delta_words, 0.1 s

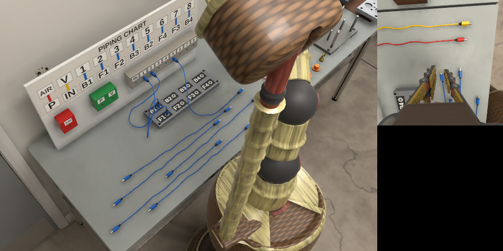R 291 1201 1096, 4 100 3, 68 0 -74, 23. Base. Camera 1287, 2 83 56, 100 -2 0

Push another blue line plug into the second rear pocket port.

R left 13 down 15 near 15 ccw 2
